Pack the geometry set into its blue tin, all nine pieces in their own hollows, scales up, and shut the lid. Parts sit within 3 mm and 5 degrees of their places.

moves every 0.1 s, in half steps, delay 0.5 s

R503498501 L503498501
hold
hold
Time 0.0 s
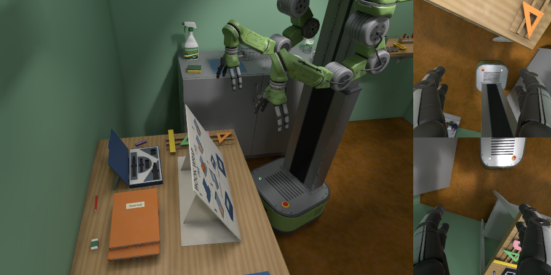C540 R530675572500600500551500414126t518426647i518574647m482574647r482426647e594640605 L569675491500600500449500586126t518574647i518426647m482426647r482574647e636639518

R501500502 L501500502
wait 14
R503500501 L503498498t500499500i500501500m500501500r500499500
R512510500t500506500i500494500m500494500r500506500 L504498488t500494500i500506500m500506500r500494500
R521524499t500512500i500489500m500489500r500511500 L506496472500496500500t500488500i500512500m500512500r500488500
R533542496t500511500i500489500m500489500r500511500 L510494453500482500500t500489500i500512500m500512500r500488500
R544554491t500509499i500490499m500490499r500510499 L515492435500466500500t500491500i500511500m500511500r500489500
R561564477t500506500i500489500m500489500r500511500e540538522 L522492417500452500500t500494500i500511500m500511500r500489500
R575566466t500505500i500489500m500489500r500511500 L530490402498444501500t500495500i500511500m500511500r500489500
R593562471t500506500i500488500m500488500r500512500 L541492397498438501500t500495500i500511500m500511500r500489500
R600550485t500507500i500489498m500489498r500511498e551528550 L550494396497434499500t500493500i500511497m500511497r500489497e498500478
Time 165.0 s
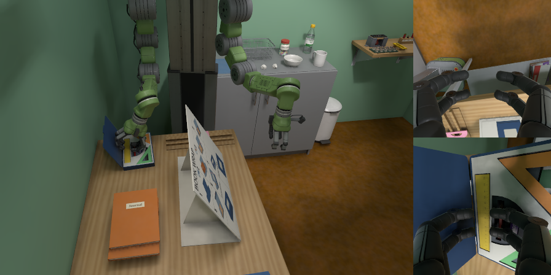C540 R417708479457590490588544520024t519480630i518520630m482520630r482480631e433662562 L575695475499600500496500400042t518529631i518471631m482471631r482529630e543649543

R597494528507504467500
R608494531507504462500
R610494531507506462500
R612496533507506467500
R614496533506504472500
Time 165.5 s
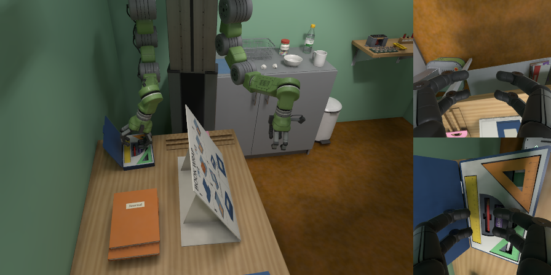C540 R428705482466594492592535519044t519470632i518530631m482529632r482471632e434660562 L575695475499600500496500400042t518529631i518471631m482471631r482529630e543649543

R616496532505502482500
R616494532
R614494533
R612496533
R599496529
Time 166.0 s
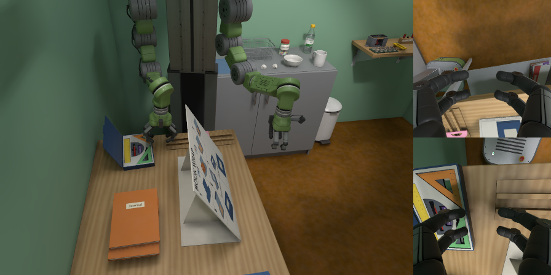C540 R458704490494600498598506516051t518467632i518533632m482533632r482467633e436660562 L575695475499600500496500400042t518529631i518471631m482471631r482529630e543649543

R583496525
R561498520
R542496513
R522498508
hold
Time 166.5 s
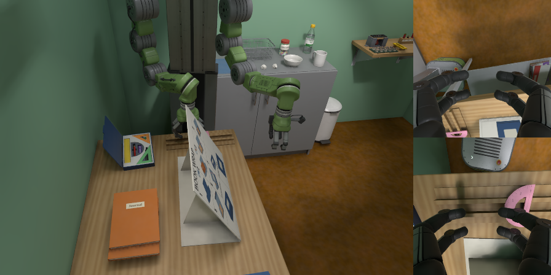C540 R488703498499600500599501516051t518467632i518533632m482533632r482467633e444661557 L575695475499600500496500400042t518529631i518471631m482471631r482529630e543649543

hold
hold
hold
R497510502
R497522502
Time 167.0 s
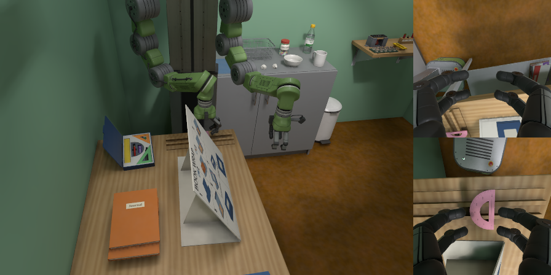C540 R500703502499600500599500516051t518467632i518533632m482533632r482467633e449660555 L575695475499600500496500400042t518529631i518471631m482471631r482529630e543649543

R496532500
R498534501500498500500
R498528501
R498518501
R497508502
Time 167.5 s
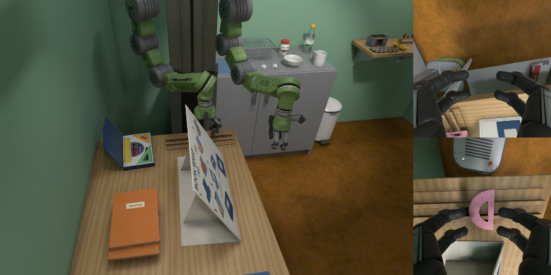C540 R500705502500600500599500516051t518467632i518533632m482533632r482467633e448661556 L575695475499600500496500400042t518529631i518471631m482471631r482529630e543649543

hold
hold
R497504502500500500500t500503498i500497498m500498498r500503498
Rt500502499i500498500m500498500r500502500
Rt500504499i500495499m500495499r500505499
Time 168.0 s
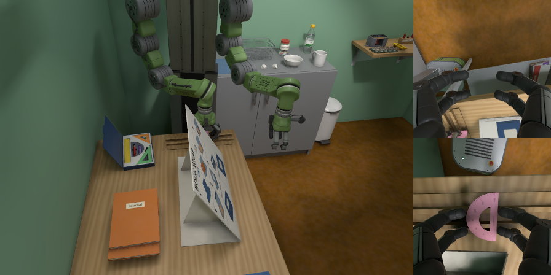C540 R500711502500600500599500517051t518467632i518533632m482533632r482467632e448663556 L575695475499600500496500400042t518529631i518471631m482471631r482529630e543649543

Rt500505498i500492498m500492498r500508498
R498502504i500492498r500508498
Rt500503499i500497500m500497500r500503499
Ri500496499m500496499r500504499
Rt500504499i500495499m500495499r500505499
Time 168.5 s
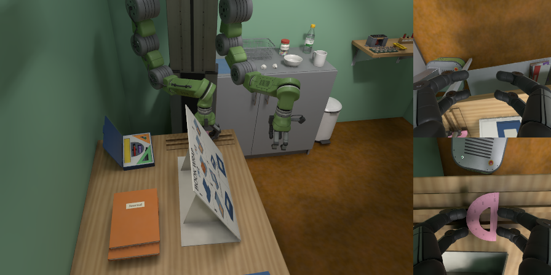C540 R500711501500600500599500517046t518469631i518531631m482531631r482469631e448663556 L575695475499600500496500400042t518529631i518471631m482471631r482529630e543649543

Rt500505498i500494499r500506498
Rm500494499r500507498
hold
R497500502
R495492503
R491484501500496500500
R483482496500482500500
R474484493500468500500t500504498i500494498m500495498r500505498
R463488491500454500500t500503499i500496499m500496499r500503499
R455490489500442500500t500502499m500497499r500502499
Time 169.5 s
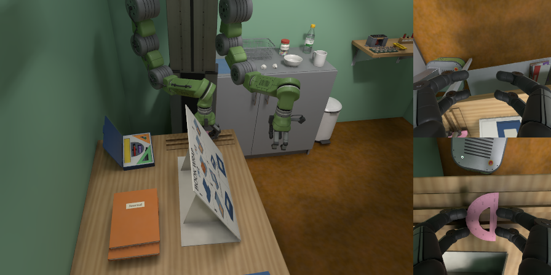C540 R500711502500600500599500517045t518469631i518530631m482530631r482470631e447663556 L575695475499600500496500400042t518529631i518471631m482471631r482529630e543649543

R446492487498434501500i500497499
R445494485498432501500m500498499r500501500
R444494484500432500500i500498499
R443494485501430502500
R444496486499430503500
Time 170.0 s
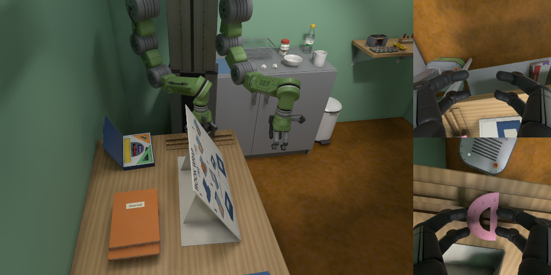C540 R494708500500600500591500542045t518470631i518530631m482530632r482471631e444662557 L575695475499600500496500400042t518529631i518471631m482471631r482529630e543649543

R444496486498430501500
R444496486500430500500
R443498485500430500500
R444498486498430501500
R444498486498430501500
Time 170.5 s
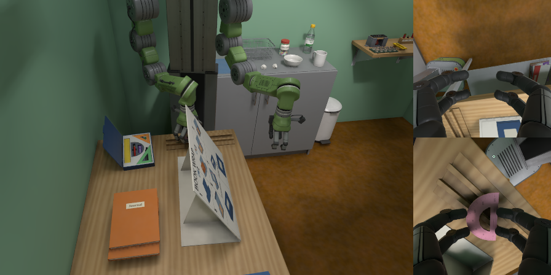C540 R479706495500600500548500588045t518469631i518530631m482530631r482471631e439659560 L575695475499600500496500400042t518529631i518471631m482471631r482529630e543649543

R444498486499430503500
R444498486501430502500
R444498486500430500500
R444500486500430500500
R444498486498430501500
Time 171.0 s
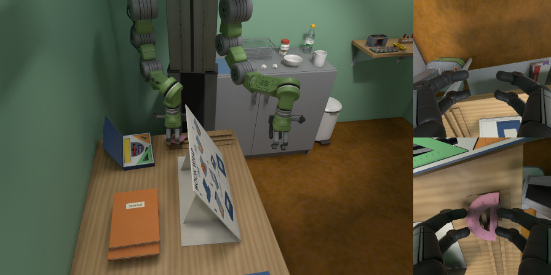C540 R465705491500600500486500599045t518469631i518530631m482530631r482471631e436657562 L575695475499600500496500400042t518529631i518471631m482471631r482529630e543649543

R444498486498430501500
R444498486500430500500
R443498485500430500500
R444500484498432501500
R450500485498436501500
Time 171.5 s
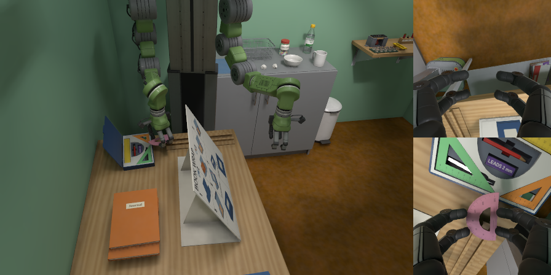C540 R450705487500600501430500571045t518469631i518530631m482530631r482471631e434653562 L575695475499600500496500400042t518529631i518471631m482471631r482529630e543649543

R469498492498460501500
hold
hold
R499498503
R497500502500496500500
